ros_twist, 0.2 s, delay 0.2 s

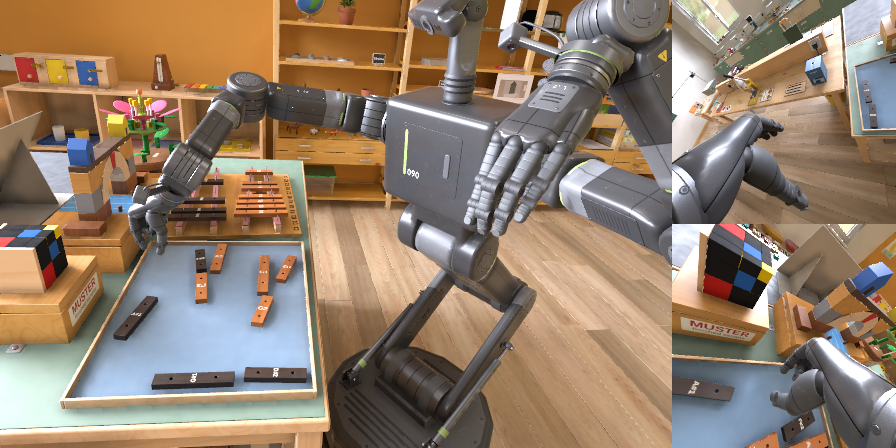R 615 -301 110, -1 -1 -100, 44 -90 0, 17, tips 15 24 125, 15 69 126, 7 43 74, -10 40 66, -21 39 59. L 416 342 402, 0 0 -100, -100 0 0, 96, tips 15 12 123, 21 -106 124, 4 -106 125, -13 -107 122, -28 -104 102. Base. Camera 865 552 586, -60 -66 -44, -76 65 7

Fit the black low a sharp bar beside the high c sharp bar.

right_twist: {linear: {x: 0.126, y: 0.153, z: -0.114}, angular: {x: 0.01, y: -0.01, z: 0.51}}
right_gripper: {position: 0.017}
right_thumb: {thumb_x: 0.000, thumb_y: 0.000, thumb_z: 0.000}
right_index: {index_x: 0.000, index_y: 0.000, index_z: 0.000}
right_middle: {middle_x: 0.000, middle_y: 0.000, middle_z: 0.000}
right_ring: {ring_x: 0.000, ring_y: 0.000, ring_z: 0.000}
right_little: {little_x: 0.000, little_y: 0.000, little_z: 0.000}
left_twist: {linear: {x: 0.000, y: 0.002, z: 0.000}, angular: {x: 0.00, y: 0.00, z: 0.00}}
left_gripper: {position: 0.096}
left_thumb: {thumb_x: 0.000, thumb_y: 0.000, thumb_z: 0.000}
left_index: {index_x: 0.000, index_y: 0.000, index_z: 0.000}
left_middle: {middle_x: 0.000, middle_y: 0.000, middle_z: 0.000}
left_ring: {ring_x: 0.000, ring_y: 0.000, ring_z: 0.000}
left_little: {little_x: 0.000, little_y: 0.000, little_z: 0.000}
cmd_vel: {linear: {x: 0.000, y: 0.000}, angular: {z: 0.00}}
